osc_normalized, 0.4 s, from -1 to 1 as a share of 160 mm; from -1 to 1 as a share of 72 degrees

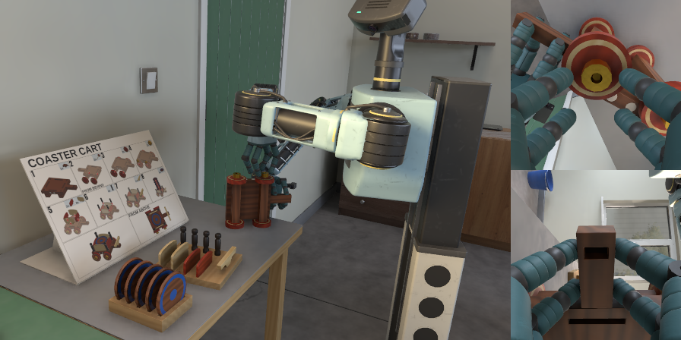R 305 -190 76, -40 91 0, 0 0 100, 19, tips 18 -17 130, 19 18 130, -19 18 130, -19 -17 130. L 365 -156 171, 0 0 -100, 57 82 0, 33, tips 18 25 131, 19 -25 131, -19 -24 130, -19 24 131. Base. Camera 157 1051 533, 17 -94 -28, -98 -20 5

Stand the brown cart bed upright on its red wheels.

[0.000, 0.000, 0.000, 0.000, 0.000, 0.000, 0.93, 0.000, 0.000, 0.000, 0.000, 0.000, 0.000, 0.000, 0.000, 0.000, 0.000, 0.000, 0.000, 0.004, -0.003, 0.000, 0.000, 0.000, 0.002, 0.60, 0.000, -0.031, -0.003, 0.000, 0.031, -0.003, 0.000, 0.016, 0.003, 0.000, -0.012, 0.004, 0.000, 0.000, 0.000]
